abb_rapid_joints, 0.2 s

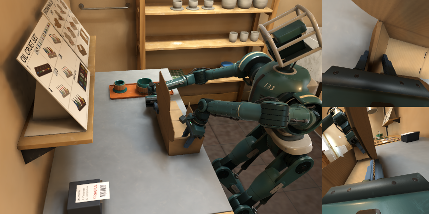R joints 60 34 -61 55 -25 75 -96, 575 -119 927, 0 100 0, 100 0 0, 3. L joints 121 31 -125 109 -90 55 79, 493 113 912, 35 -7 -93, 3 -100 9, 39. Torso joints 316. Base. Camera 779 1032 1728, -15 -82 -55, -99 16 3
T_ROB_R: MoveAbsJ [59.6,34.3,-60.8,54.8,-24.7,74.8,-95.9], vmax, fine, tool0;
T_ROB_R: g_MoveTo 2.5;
T_ROB_L: MoveAbsJ [121.1,30.6,-125.3,109.4,-89.7,54.8,79.1], vmax, fine, tool0;
T_ROB_L: g_MoveTo 39.4;
Set_torso [315.6];
Set_base [0.0,0.0,0.0];

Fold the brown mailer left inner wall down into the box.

T_ROB_R: MoveAbsJ [59.7,34.3,-60.9,55.2,-25.0,74.2,-95.8], vmax, fine, tool0;
T_ROB_R: g_MoveTo 0.0;
T_ROB_L: MoveAbsJ [119.8,27.7,-127.1,108.2,-91.3,57.2,79.7], vmax, fine, tool0;
T_ROB_L: g_MoveTo 37.7;
Set_torso [314.4];
Set_base [0.0,0.1,0.0];
